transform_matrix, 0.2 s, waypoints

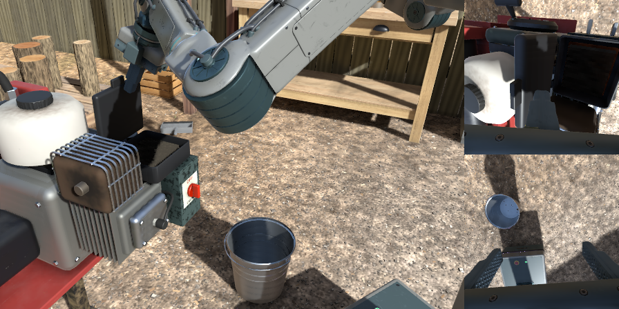R 725 -239 1084, 0 0 -100, 0 -100 0, 110. L 525 580 1060, 32 31 -89, -76 -48 -44, 0. Camera -335 834 1381, 74 -45 -50, -52 -85 0
right matrix: 1.000 0.000 -0.002 0.725 0.000 -1.000 -0.002 -0.239 -0.002 0.002 -1.000 1.084; gripper: 0.110
left matrix: 0.565 -0.759 0.323 0.525 -0.821 -0.480 0.308 0.580 -0.079 -0.439 -0.895 1.060; gripper: 0.000

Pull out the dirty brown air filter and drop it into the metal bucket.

right matrix: 1.000 0.000 -0.001 0.724 0.000 -1.000 -0.001 -0.239 -0.001 0.001 -1.000 1.085
left matrix: 0.550 -0.810 0.203 0.498 -0.834 -0.519 0.188 0.564 -0.047 -0.272 -0.961 1.029; gripper: 0.040
